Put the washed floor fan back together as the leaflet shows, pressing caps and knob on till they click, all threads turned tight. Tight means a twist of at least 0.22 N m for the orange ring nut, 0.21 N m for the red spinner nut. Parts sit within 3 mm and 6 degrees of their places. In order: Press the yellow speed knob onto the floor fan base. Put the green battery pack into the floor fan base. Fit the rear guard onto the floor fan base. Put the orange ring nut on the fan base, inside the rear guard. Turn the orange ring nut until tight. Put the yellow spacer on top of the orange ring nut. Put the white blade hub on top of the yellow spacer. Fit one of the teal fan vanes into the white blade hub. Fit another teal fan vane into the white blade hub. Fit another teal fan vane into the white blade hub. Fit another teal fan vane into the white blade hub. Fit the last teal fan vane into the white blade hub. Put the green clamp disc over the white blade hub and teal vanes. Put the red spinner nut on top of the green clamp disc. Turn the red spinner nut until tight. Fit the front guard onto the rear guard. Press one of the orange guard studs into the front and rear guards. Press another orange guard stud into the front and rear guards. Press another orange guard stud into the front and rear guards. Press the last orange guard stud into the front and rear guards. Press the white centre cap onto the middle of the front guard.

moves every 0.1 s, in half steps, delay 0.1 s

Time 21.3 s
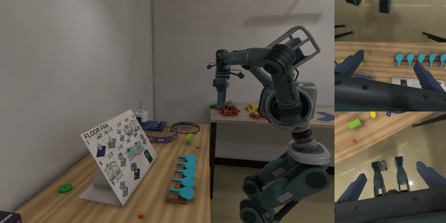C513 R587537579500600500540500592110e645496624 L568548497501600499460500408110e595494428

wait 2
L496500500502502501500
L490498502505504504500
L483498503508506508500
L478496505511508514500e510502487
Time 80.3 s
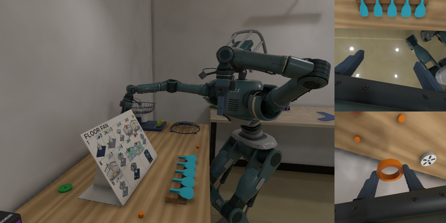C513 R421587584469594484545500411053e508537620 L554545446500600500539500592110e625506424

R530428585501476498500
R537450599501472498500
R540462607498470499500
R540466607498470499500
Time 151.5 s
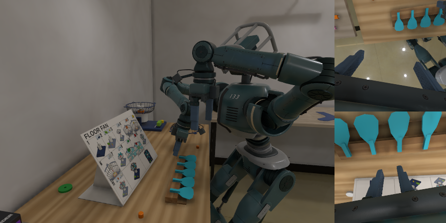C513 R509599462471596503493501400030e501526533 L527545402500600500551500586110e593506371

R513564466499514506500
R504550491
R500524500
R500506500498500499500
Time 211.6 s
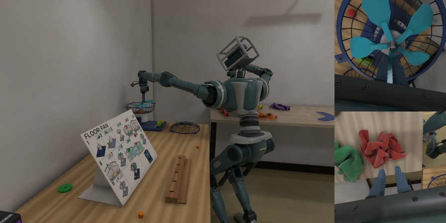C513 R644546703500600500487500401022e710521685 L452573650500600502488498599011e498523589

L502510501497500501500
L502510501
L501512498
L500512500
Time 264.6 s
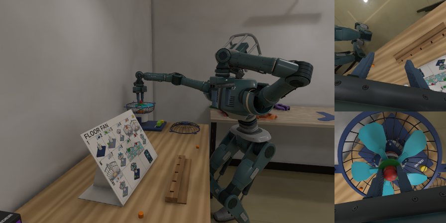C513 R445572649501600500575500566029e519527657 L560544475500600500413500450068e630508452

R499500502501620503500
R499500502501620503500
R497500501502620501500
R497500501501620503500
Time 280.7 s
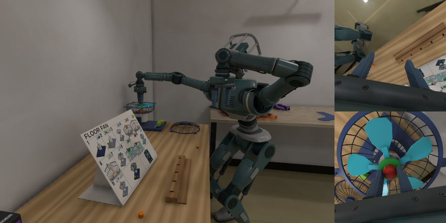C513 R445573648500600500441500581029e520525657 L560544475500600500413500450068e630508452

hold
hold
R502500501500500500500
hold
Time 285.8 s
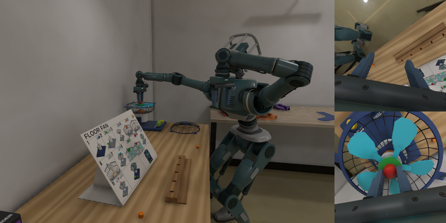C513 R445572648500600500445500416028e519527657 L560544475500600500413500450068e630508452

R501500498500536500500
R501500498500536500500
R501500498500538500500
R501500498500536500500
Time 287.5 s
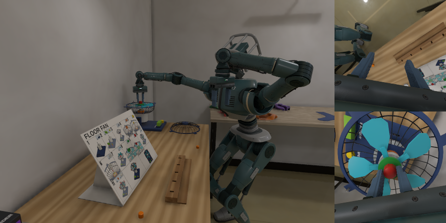C513 R445572648501600500405501468028e519526657 L560544475500600500413500450068e630507452

R500500500500518500500
hold
hold
R500500500500504500516
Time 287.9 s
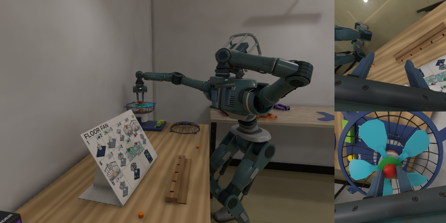C513 R445572648501600500403501476028e519526656 L560544475500600500413500450068e630507452

hold
hold
hold
R500494500500500500500
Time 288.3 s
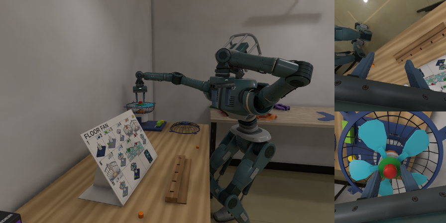C513 R445572648501600500403501478044e519526656 L560544475500600500413500450068e630507452

R505468498500496500500
R515444496498490499528
R540462489495474498500
R565496483491458496500
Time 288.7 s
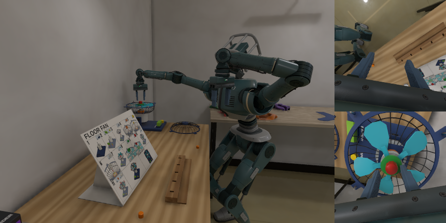C513 R447566648501600500403501474045e520523657 L560544475500600500413500450068e630507452

R579516480489448495500
R596528477488436492500
R613538471487424490500
R624542472487418485500
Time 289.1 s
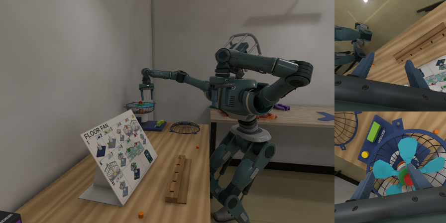C513 R463568644505600494420501441072e529525673 L560544475500600500413500450068e630507452

R624544472488420484500
R624544472490420483500e537526540
R628544474493418482500e532520532
R626542477497418481500
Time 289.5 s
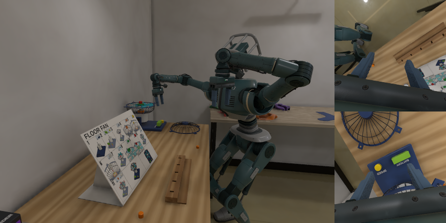C513 R489577638519598494467501406072e539532686 L560544475500600500413500450068e630507452

R623544478500418480500
R623544480502418481500
R623544480504420482500
R610556483505426483500
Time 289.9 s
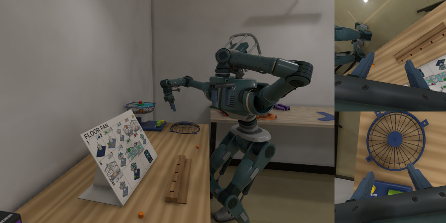C513 R515586634531595510527501404072e543535689 L560544475500600500413500450068e630507452

R592572486506438485500
R559578491504460491500e476504481
R526568496500484496500
R507542499499496497500
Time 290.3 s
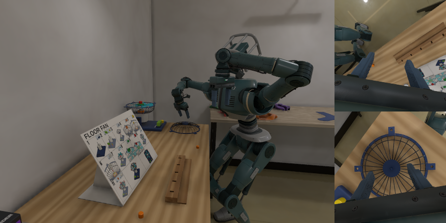C513 R534600631531591528566501425072e538537686 L560544475500600500413500450068e630508452

hold
R500502500
hold
hold
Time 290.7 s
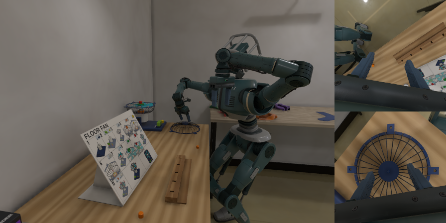C513 R535605631531591528567500426072e537538685 L560544475500600500413500450068e630508452

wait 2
R499500508502498501496
R498502514502496501500
R500510511
R500518504
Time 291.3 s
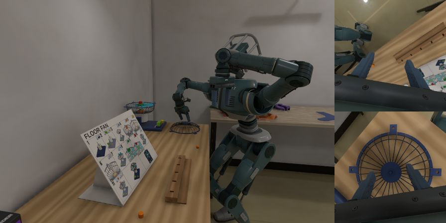C513 R535606632531590530569500427068e538538686 L560544475500600500413500450068e630508452

R500520500
R500518500
R498512499499500502500
hold
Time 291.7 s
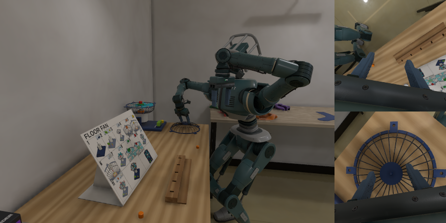C513 R535610633531590530569501427068e538539686 L560544475500600500413500450068e630508452

hold
R500500500500500500460
R500500500500500500460
R500500500500500500460
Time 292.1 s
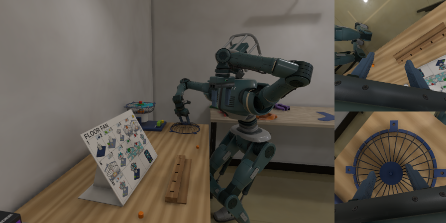C513 R535610632530591529569501427061e538539686 L560544475500600500413500450068e630508452

R500500500500500500460
R500500500500500500460
R500500500500500500490
R500500500500500500490
R500500500500500500490
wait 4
R500468500
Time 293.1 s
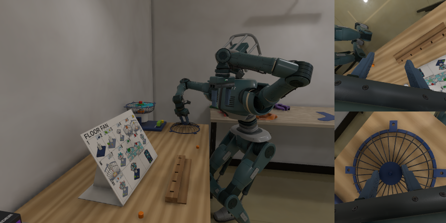C513 R535610632530591529569501427049e538539686 L560544475500600500413500450068e630508452

R500434500
R498402499
R498384499e513470506
R496374498501502498500e509464504
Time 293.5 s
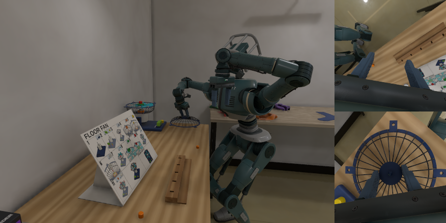C513 R535594632530591529569501427049e540537688 L560544475500600500413500450068e630508452

R493378501501508498500e505468498
R477394503501524498500e509460500
R463412505500540500500e515446496
R451432507500552500500e515450496
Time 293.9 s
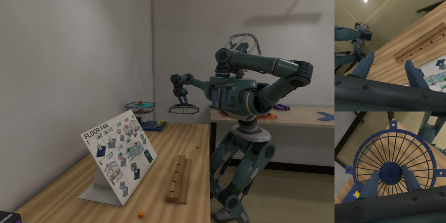C513 R531570633534591525559500419049e542530688 L560544475500600500413500450068e630507452

R441452509502560501500e511464496
R437470509502564501500e502482495
R435480508502566501500e497496497
R435484508500566500500e495496496
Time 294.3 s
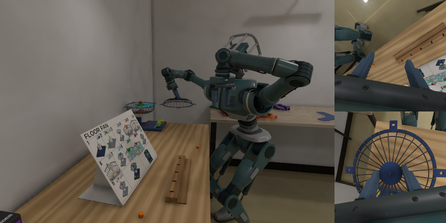C513 R519560635542591508517500401049e545522687 L560544475500600500413500450068e630508452

R435486508500566500500
R433486508502566501500
R433486508502566501500e490504493
R431486509502566501500
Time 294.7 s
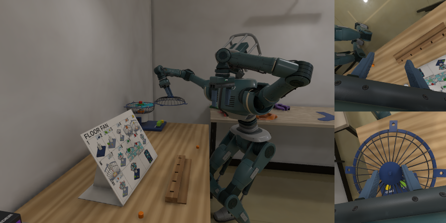C513 R505557636540591487467501406049e544521686 L560544475500600500413500450068e630507452

R432486511500564500500
R430484510500566500500
R430484510502566501500
R430484510502566501500e489500491
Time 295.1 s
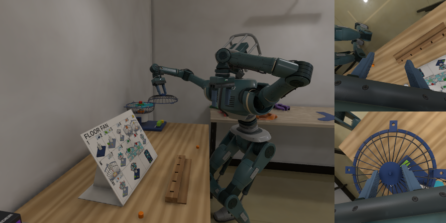C513 R488554639527590468422501438049e541520683 L560544475500600500413500450068e630508452

R428484510501566503500e489500491
R427486511499566502500
R428484514500566500500
R428484514500566500500
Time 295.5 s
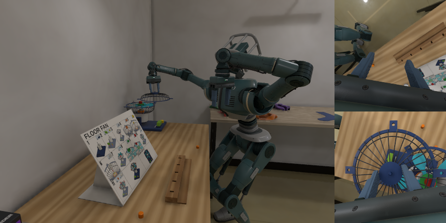C513 R474551641511591459403501477049e539520682 L560544475500600500413500450068e630507452

R427484516502566501500
R427484516502566501500e487496481
R429484517502566501500e480502480
R428492519500566500500
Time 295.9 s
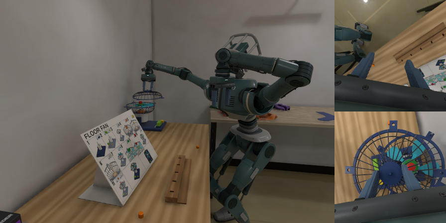C513 R458547644490591460404501526049e536518678 L560544475500600500413500450068e630507452

R430506519499566502500
R445528515499552502500
R467550510500532500500
R487546505500514500500
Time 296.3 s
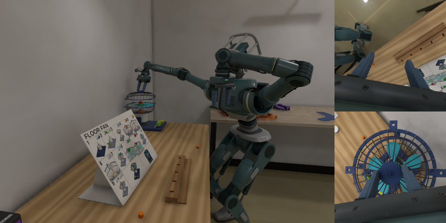C513 R445551648474591467423501564049e532519674 L560544475500600500413500450068e630507452

R497522501
hold
hold
R500498500
hold
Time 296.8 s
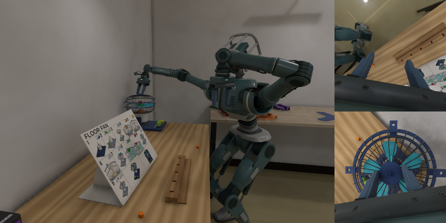C513 R444556648473591468425501567049e532521675 L560544475500600500413500450068e630507452

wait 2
R501502498
R503506499
R503508499502500501500
R503508499
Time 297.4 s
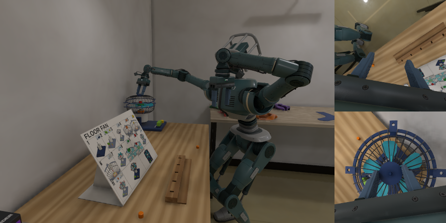C513 R444557648473591468425501567049e532521675 L560544475500600500413500450068e630507452

R503510497
R503510499499500502500
R503510499
R501510498
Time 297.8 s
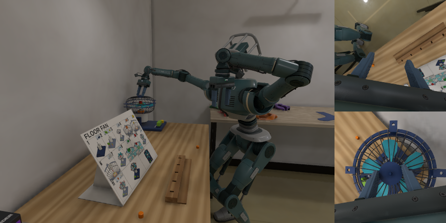C513 R445559647472591468425500567049e533522677 L560544475500600500413500450068e630507452

R501510498
R500510500
R501510503
R502510501
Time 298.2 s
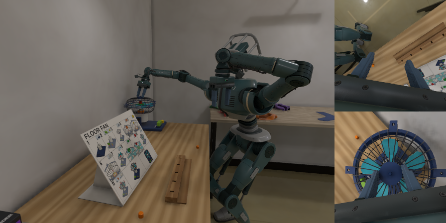C513 R445561647472591468425500566049e533523677 L560544475500600500413500450068e630507452

R500510500
R500510500
R500508500
Re497510501
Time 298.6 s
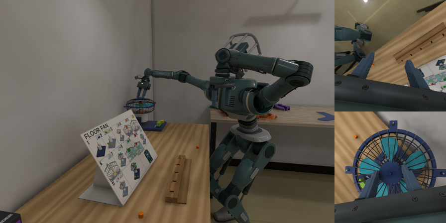C513 R445564647472590468425500567049e533524678 L560544475500600500413500450068e630507452

hold
hold
R500500500502500501515
hold
